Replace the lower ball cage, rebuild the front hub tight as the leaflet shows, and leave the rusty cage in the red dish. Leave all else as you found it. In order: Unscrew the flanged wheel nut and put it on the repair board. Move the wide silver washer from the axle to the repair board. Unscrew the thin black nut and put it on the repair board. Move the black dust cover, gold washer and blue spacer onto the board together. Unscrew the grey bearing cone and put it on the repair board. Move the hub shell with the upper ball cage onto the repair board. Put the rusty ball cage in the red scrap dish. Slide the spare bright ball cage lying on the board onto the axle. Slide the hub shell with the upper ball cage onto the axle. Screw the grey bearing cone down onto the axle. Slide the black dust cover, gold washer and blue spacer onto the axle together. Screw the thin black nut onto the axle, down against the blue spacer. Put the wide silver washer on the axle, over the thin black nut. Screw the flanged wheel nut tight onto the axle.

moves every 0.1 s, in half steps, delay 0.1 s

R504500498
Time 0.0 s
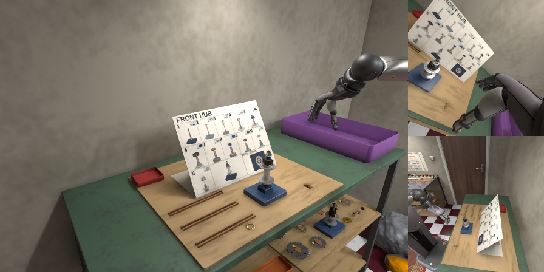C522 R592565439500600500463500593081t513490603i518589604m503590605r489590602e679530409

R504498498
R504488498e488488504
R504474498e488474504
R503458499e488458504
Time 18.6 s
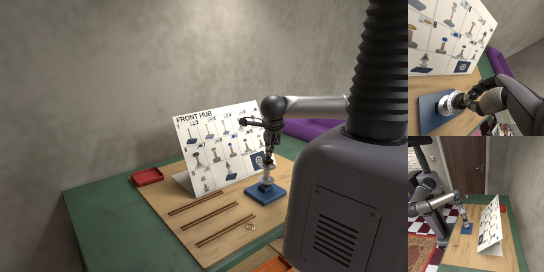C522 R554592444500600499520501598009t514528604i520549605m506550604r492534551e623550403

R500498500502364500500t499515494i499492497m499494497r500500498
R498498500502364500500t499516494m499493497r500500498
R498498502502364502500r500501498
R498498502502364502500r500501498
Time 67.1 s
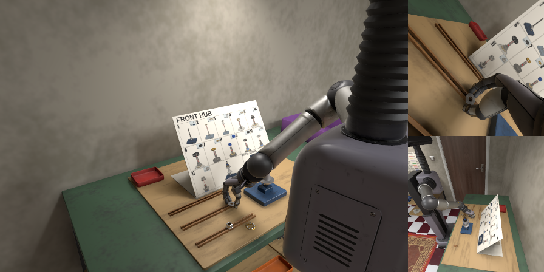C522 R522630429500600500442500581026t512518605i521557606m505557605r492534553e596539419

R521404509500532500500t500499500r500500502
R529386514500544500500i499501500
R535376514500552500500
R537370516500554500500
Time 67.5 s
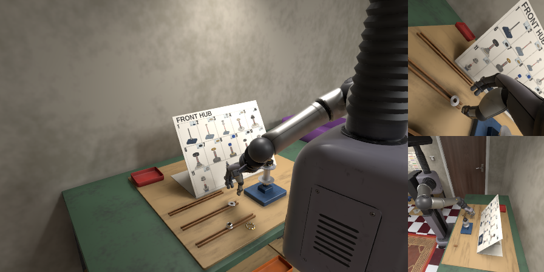C522 R526614431499600500458500591033t512516605i520562606m505562605r492534555e605536415

R541368517500558498500
R551376523500560498500
R562388530500562498500
R584422541500562498500
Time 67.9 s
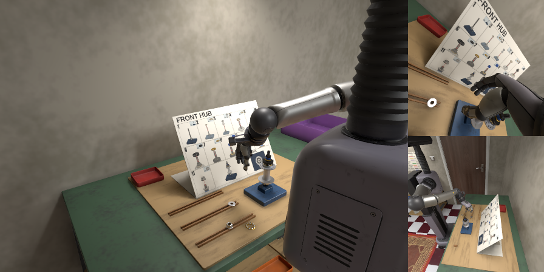C522 R533593434499600500490500599033t512516605i520562606m505562605r492534555e612535411

R601458549500558498500
R599488548500550498500
R584502541500538498500
R552504525500524498500
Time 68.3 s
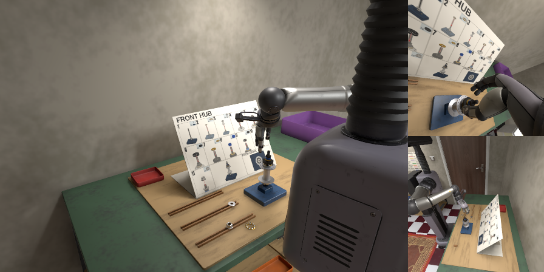C522 R549585442499600500521500598033t512516605i520562606m505562605r492534555e620545406

hold
hold
hold
hold
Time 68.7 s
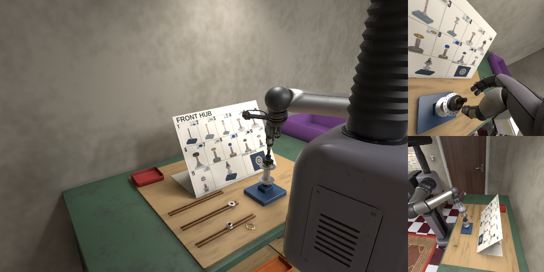C522 R554586444500600500529500596033t512516605i520562606m505562605r492534555e621548405

hold
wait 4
R500508498500528500500t500504500i500496500m500496500
R500520496500558500500i500498500m500498500r500500499
R500534496500592500500i500497500m500497500r500500501e427414543
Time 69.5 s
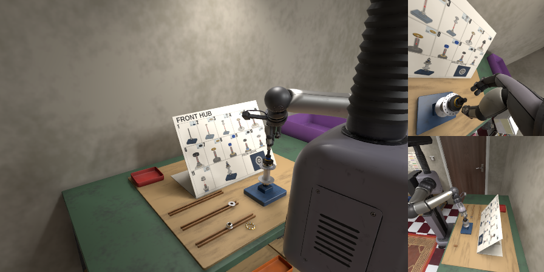C522 R554587444500600500536500593030t512518605i520560606m505560605r492534555e619543407

R498542498500612500500t500503499r500500499e405416548
R496540498500624500500t500501500r500500501
R496532498502622498500e400434534
R498518498502588498500e427454519
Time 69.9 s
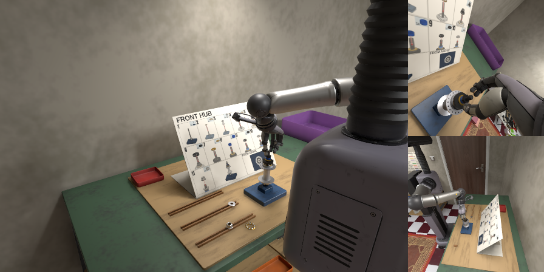C522 R554593444499600499584501554025t513521604i520558606m505559605r492534555e603530414

R498506498502548498500
hold
hold
hold
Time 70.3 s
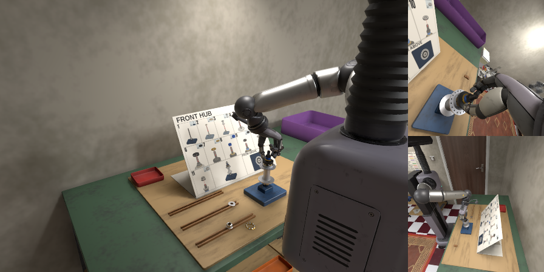C522 R554595444500600500596500526025t513521605i520558606m505558605r492534556e598527415

hold
Rt500505500i500494500m500495500
Re500492498
Rt500505500i500494500m500494500
Rt500505500i500494500m500494500e496486498
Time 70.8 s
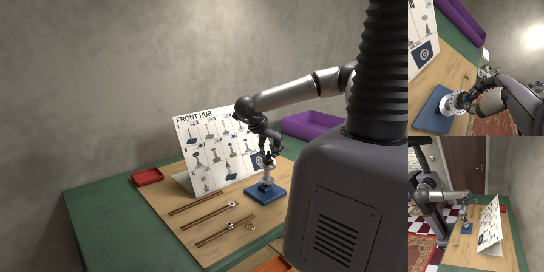C522 R554595444500600500596500527017t513524605i520554606m505554606r492534556e597526415

Rt500505500i500494500m500494500
Rt500500499i500499500m500494500
Rt500500499i500500499m500494499
R500500498500496500500t501509498i499493498m500497498r500500499
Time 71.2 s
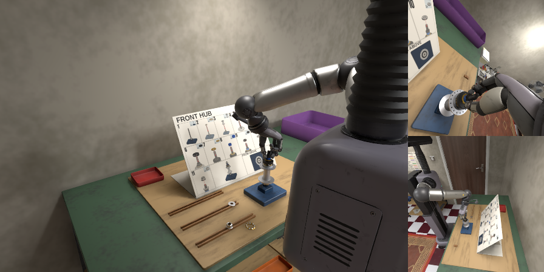C522 R554595444500600500596500527012t512525605i520552606m505549606r492534556e597525415

R498500498500474500500t501515496i499490497m500496497r500500497
R498498498500444500500t502517495m499496497
R500498500500408502500i498491497m499495497
R502498500500382502500i498490497r500500498e602564466
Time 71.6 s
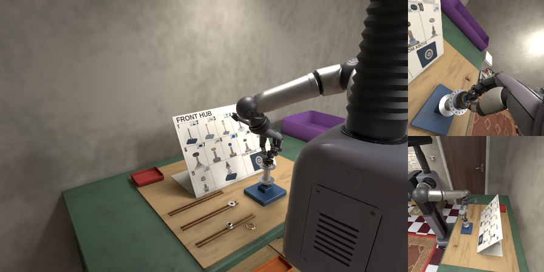C522 R554595444500600500590500544009t513527605i521551606m505548605r492534553e602526413

R502498500500376500500m500496499r500500498
R498500500500378500500t500516495i498489496m500497499r500500498
R494500500500378500500t500518494i497488496r500500498e599698426
R494500500502372500500t500520493m500497498r500500498
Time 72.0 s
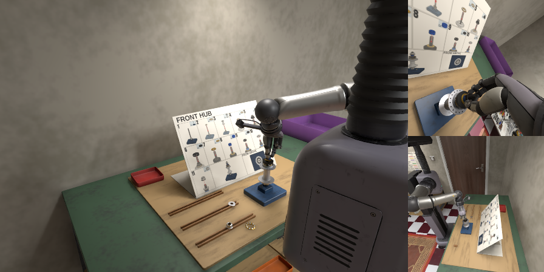C522 R555595444500600499540501592008t513527605i521551606m505546604r492534551e621549405

R498500500502366500500t502519493i497486495m500494497r500500498
R500500500504362498500r500500498
R498500500504360500500t504518493r500501498
R498500500502360500500e517530461
